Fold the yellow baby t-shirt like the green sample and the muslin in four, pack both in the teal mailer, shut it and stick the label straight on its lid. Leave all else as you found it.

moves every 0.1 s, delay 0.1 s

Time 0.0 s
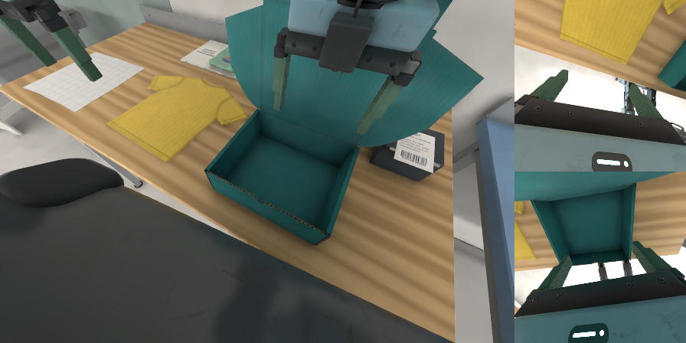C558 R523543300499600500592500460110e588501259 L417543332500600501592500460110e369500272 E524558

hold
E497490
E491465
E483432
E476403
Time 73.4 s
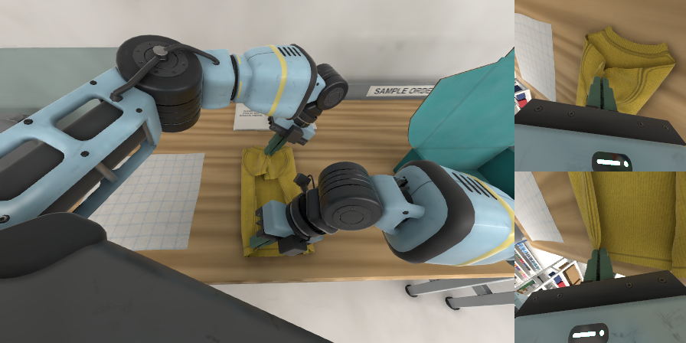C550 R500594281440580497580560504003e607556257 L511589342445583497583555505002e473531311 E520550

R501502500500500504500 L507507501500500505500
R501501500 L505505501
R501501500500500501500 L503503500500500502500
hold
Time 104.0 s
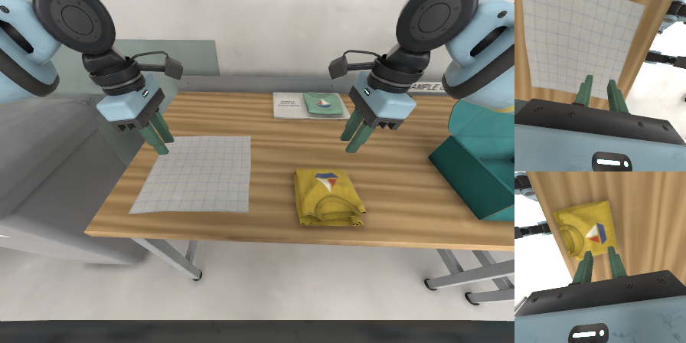C550 R551564323490599500500500600028e614530280 L452564323511599500500500400028e383523276 E500550

B508537501
B508536501
B507534500
B507532500
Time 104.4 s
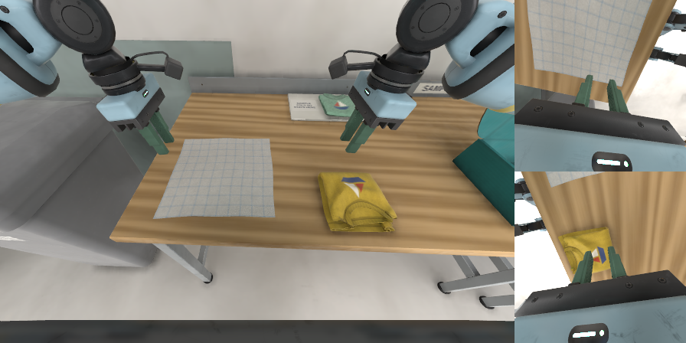C550 R551564323490599500500500600028e615530279 L452564323511599500500500400028e384523276 E500550

B506530500
B506528501
B505525501
B505522500
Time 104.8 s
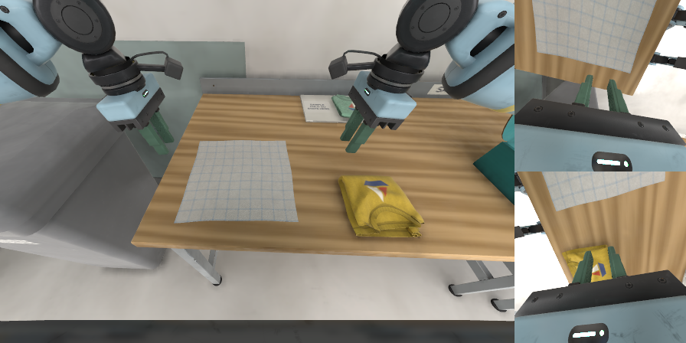C550 R551564323490599500500500600028e615530280 L452564323511599500500500400028e384523276 E500550

B504519500
B503516500
B502512500
B502509500
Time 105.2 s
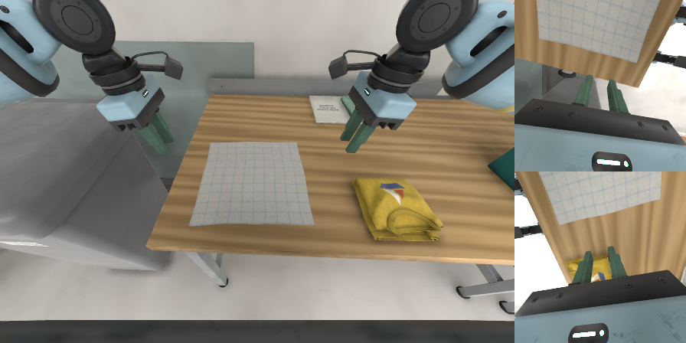C550 R551564323490599500500500600028e616530279 L452564323511599500500500400028e385523276 E500550

B501505500
hold
hold
R498501504e496504504 L503501504e504505504
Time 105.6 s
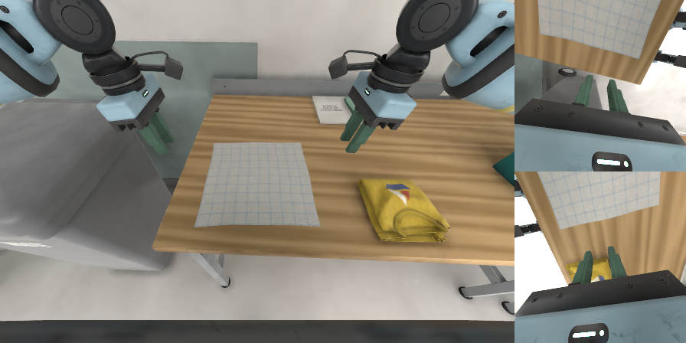C550 R551564323490599500500500600028e617530279 L452564323511599500500500400028e385523276 E500550

R494502511 L505502511
R490505520499500499500 L509505520500500501500
R486507528500500498500 L514507528500500502500
R484514533500500498500 L517514534499500503500
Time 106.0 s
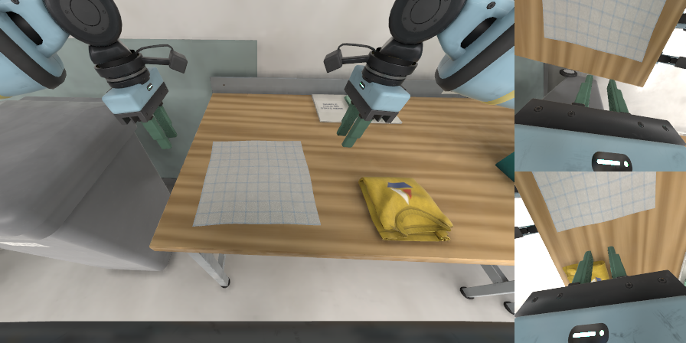C550 R548563329490600499500501600028e610530284 L455563329510600500500500400028e392523281 E500550

R483517537500500498500 L518517537
R483521537500500497500 L517520537500500502500e535506520
R484522535500500497497 L514523536501500503497e534507517
R487523533500500498500 L512524534501500503500e535507515
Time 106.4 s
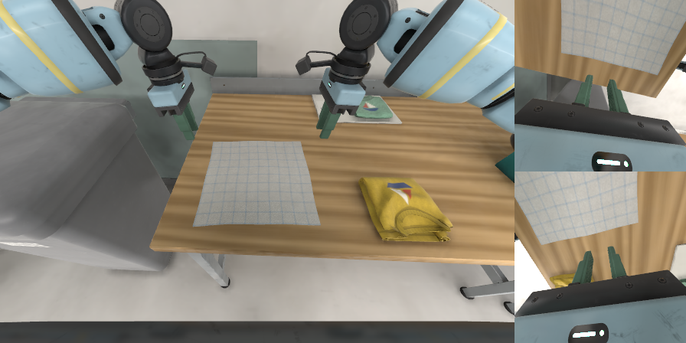C550 R540571344494600498500501600028e594532292 L463571344506600498500498400028e408526290 E500550

R490526531500500498500 L511526532500499503500
R491529530500499497500 L509527530
R492531528 L507531528501500502500
R494531523501500498500 L504531524501500503500
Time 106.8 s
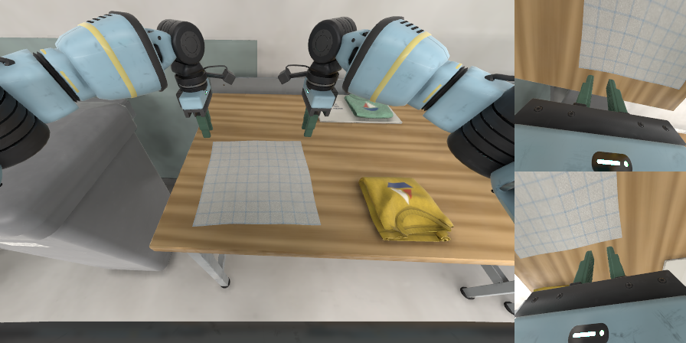C550 R535582357497600497499503600025e579537296 L467582357503600497501497400025e423532295 E500550

R497529519501500498500 L504529519
R498523513501500498500 L502522513501500502500
R499514508 L500514508
R500506503 L500506504
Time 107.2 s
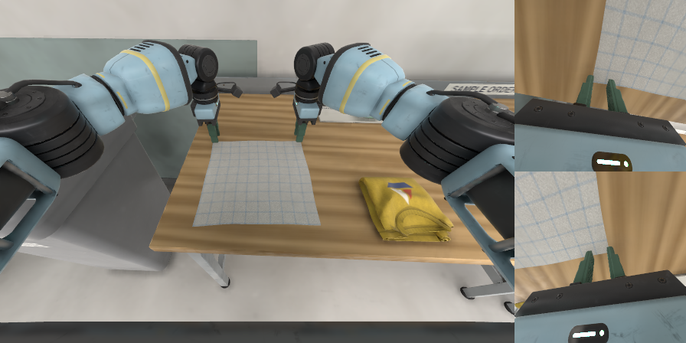C550 R534593364500600498499502600025e569541297 L469593364500600497501497400025e433537297 E500550

R500502501
hold
hold
hold
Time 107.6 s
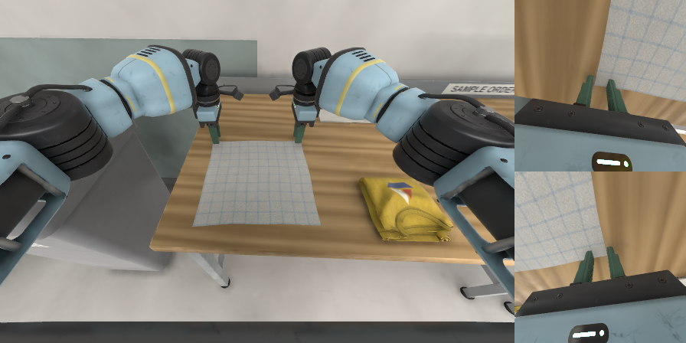C550 R534594365500600498499502600025e569541297 L469594365500600498501498400025e433538297 E500550

L500500500
R500501500 L500501500
R500504500 L500503499
R500507500 L500506499
R500508500 L500508499
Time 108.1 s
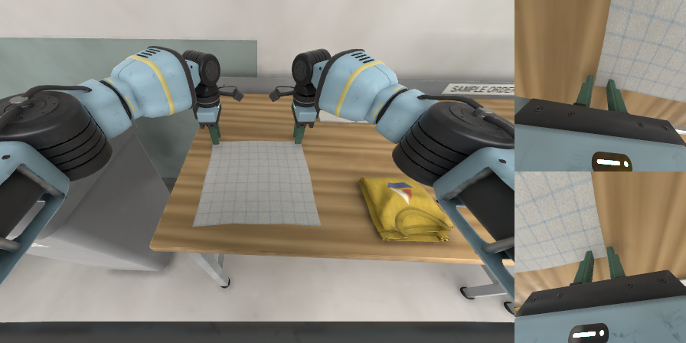C550 R534595365500600498499502600025e569542297 L469595365500600498501498400025e433538297 E500550

R500508500 L500508499
R500508500 L500507499
R500505500e498499501 L500504500
R500502500
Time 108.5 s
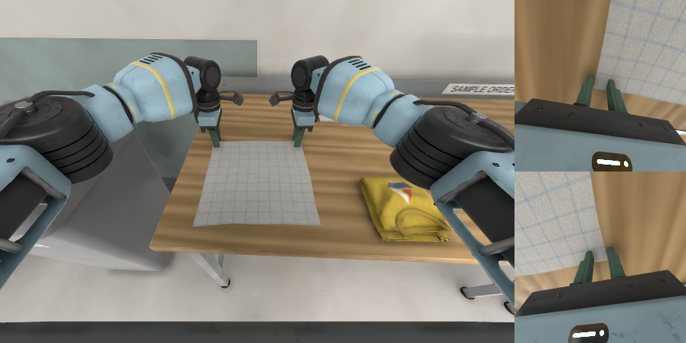C550 R534598365500600498499502600025e569543297 L469597365500600498501498400025e433540297 E500550

hold
R500502500
hold
R500502500500500500496 L501502500500500500496
R500502499 L501502499
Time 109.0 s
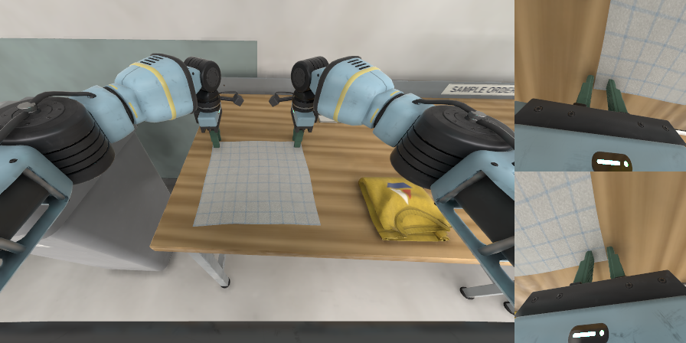C550 R534598365500600498499502600022e569543298 L469598365500600498501498400023e433540297 E500550

R500502498500500500495 L500502498500500500494
L500502498
R500502499499500500495 L500502498500500500495
R500502498
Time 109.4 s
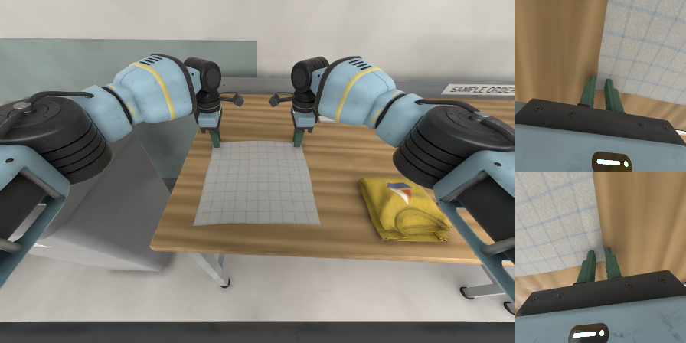C550 R534598365500600498499502600013e570543297 L469598364500600498501498400013e431540297 E500550

R500502498500500500496 L500502498500500500496
R500502498
R500502498500500500497 L499502498500500500496
R500502497 L499502498
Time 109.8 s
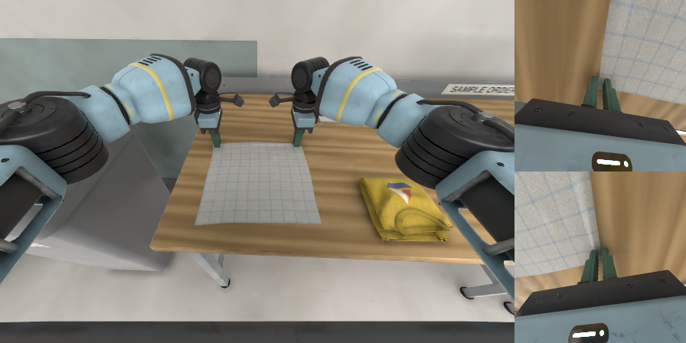C550 R534598364500600498499502600003e571543297 L469598363500600499501499400005e430540297 E500550

R500502498500500500495 L499502498
R501502498 L500502498
L500502498
hold
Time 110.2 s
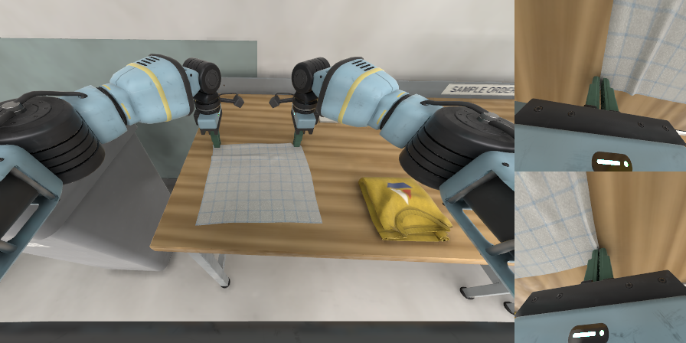C550 R534598363499600498499502600001e573543297 L469598362500600499501499400005e429539297 E500550

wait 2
R500500499 L499500500
R500497499 L499497500
R500495500 L499495500499500500495
R500493500 L499494500
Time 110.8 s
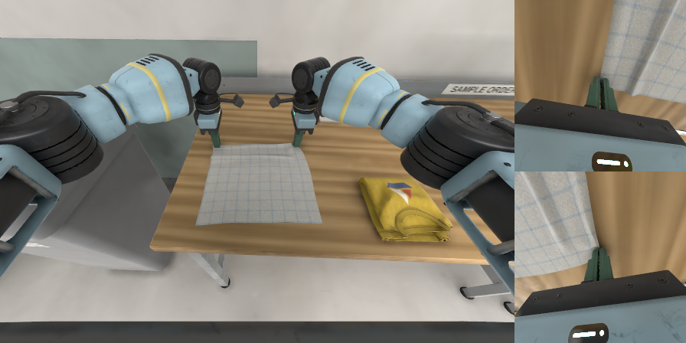C550 R534597363500600498499502600001e573543297 L469597362500600498501498400004e429539296 E500550

R500493500 L500494500
R500494500 L500494500
hold
hold
